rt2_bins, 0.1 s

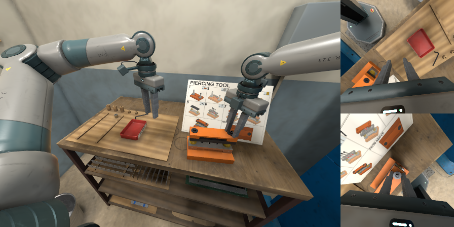R 563 -74 136, 0 0 -100, -73 -69 0, 29. L 499 267 186, 0 0 -100, 38 93 0, 42. Base. Head 22 33. Camera 138 36 463, 77 30 -55, 37 -93 0

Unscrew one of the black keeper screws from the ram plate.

0 128 128 128 127 128 170 255 128 128 128 128 128 128 171 128 128 128 128 128
